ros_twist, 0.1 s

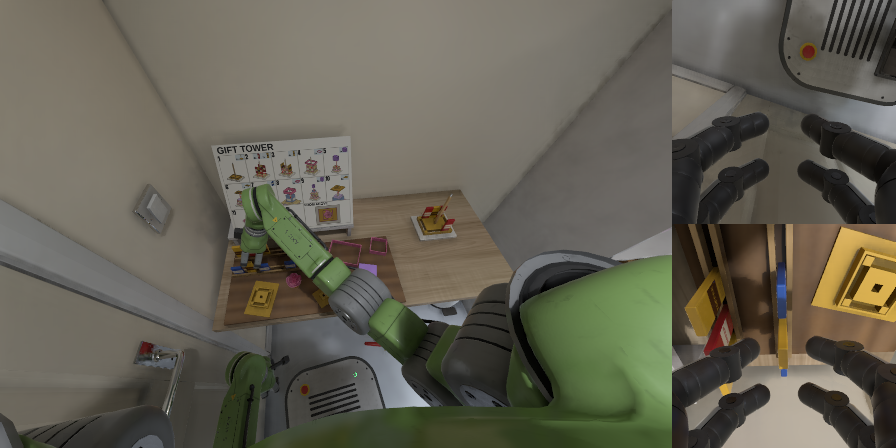R 494 160 974, 4 37 -93, -99 11 0, 30, tips 18 -23 147, 18 23 147, -18 18 147, -18 -18 146. L 196 192 678, 0 0 -100, -98 -20 0, 21, tips 18 18 146, 18 -18 147, -18 -18 147, -18 18 147. Base. Head -14 53. Camera 104 -15 1596, 58 -14 -80, -24 -97 0

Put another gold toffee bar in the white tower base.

right_twist: {linear: {x: 0.001, y: -0.006, z: -0.007}, angular: {x: 0.00, y: 0.00, z: 0.00}}
right_gripper: {position: 0.030}
right_thumb: {thumb_x: 0.000, thumb_y: 0.000, thumb_z: 0.000}
right_index: {index_x: 0.000, index_y: 0.000, index_z: 0.000}
right_middle: {middle_x: 0.000, middle_y: 0.000, middle_z: 0.000}
right_ring: {ring_x: 0.000, ring_y: 0.000, ring_z: 0.000}
left_twist: {linear: {x: 0.000, y: 0.000, z: 0.000}, angular: {x: 0.00, y: 0.00, z: 0.00}}
left_gripper: {position: 0.021}
left_thumb: {thumb_x: 0.000, thumb_y: 0.000, thumb_z: 0.000}
left_index: {index_x: 0.000, index_y: 0.000, index_z: 0.000}
left_middle: {middle_x: 0.000, middle_y: 0.000, middle_z: 0.000}
left_ring: {ring_x: 0.000, ring_y: 0.000, ring_z: 0.000}
cmd_vel: {linear: {x: 0.000, y: 0.000}, angular: {z: 0.00}}
head: {pan: 0.00, tilt: 0.00}
